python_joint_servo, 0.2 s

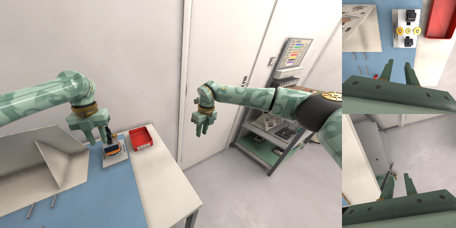R joints 111 34 -105 78 -110 101 -10, 582 -219 125, 0 0 -100, 36 -93 0, 27. L joints 107 39 -87 88 141 -123 -80, 534 216 180, -5 -1 -100, 12 -99 0, 31. Torso joints 284. Base. Head -8 31. Camera 177 -12 493, 85 -12 -52, -14 -99 0
right.servo_j([1.935, 0.590, -1.828, 1.363, -1.925, 1.764, -0.175])
right.gripper.move(0.027)
left.servo_j([1.869, 0.685, -1.525, 1.545, 2.459, -2.146, -1.397])
left.gripper.move(0.031)
torso.move(0.284)
base.move(0.000, 0.000, 0.000)
head.move(-0.139, 0.542)

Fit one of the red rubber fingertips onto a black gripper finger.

right.servo_j([1.936, 0.591, -1.828, 1.364, -1.926, 1.764, -0.173])
left.servo_j([1.826, 0.802, -1.527, 1.801, 2.478, -2.128, -1.399])
